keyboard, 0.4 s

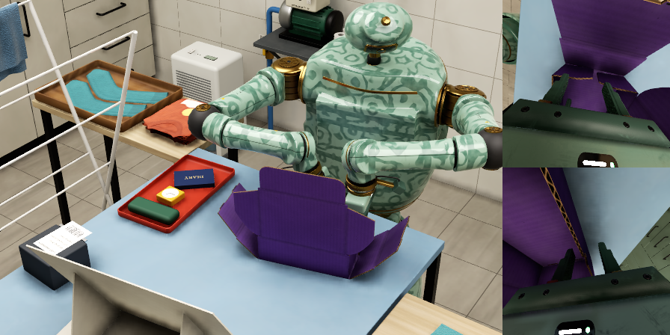R 167 1140 1538, 39 91 -15, 35 1 94, 45. L 224 1106 1452, 1 100 6, -38 6 -92, 63. Base. Camera 1186, -1 54 84, 100 2 0

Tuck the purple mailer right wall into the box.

R> a25 r49 w9 k2 q2 j1 L> f1
